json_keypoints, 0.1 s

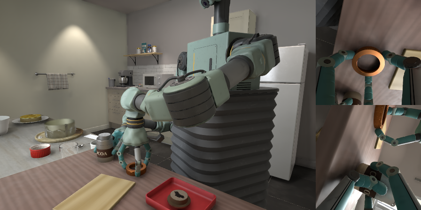R 473 -73 25, 50 79 -34, 45 9 89, 57, tips 0 27 103, 9 8 148, -61 35 147. L 413 56 17, 0 0 -100, 14 99 0, 66, tips 0 41 147, 36 -21 146, -35 -20 146. Base. Camera 578 672 341, -37 -92 -16, -93 37 0
{"right": {"points": [412.3, -168.1, 66.1, 455.4, -76.6, -9.1, 490.2, -69.3, 59.0], "thumb": [0.0, 26.6, 102.9], "index": [9.4, 8.2, 148.2], "middle": [-60.6, 35.3, 146.8]}, "left": {"points": [413.1, 56.5, 137.4, 419.2, 98.6, 17.2, 407.0, 13.3, 17.6], "thumb": [0.0, 41.5, 146.6], "index": [35.7, -20.6, 146.4], "middle": [-35.2, -20.1, 146.5]}, "base": [0.0, 0.0, 0.000]}

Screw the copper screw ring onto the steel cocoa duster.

{"right": {"points": [412.5, -168.0, 66.0, 458.5, -75.8, -2.8, 486.9, -69.9, 52.1], "thumb": [0.0, 26.5, 104.7], "index": [0.9, 9.2, 144.7], "middle": [-50.2, 29.0, 148.5]}, "left": {"points": [413.2, 56.6, 137.8, 418.2, 90.4, 17.6, 408.3, 21.6, 17.9], "thumb": [0.0, 8.0, 134.0], "index": [-4.1, 2.1, 125.9], "middle": [3.5, 2.0, 125.9]}}
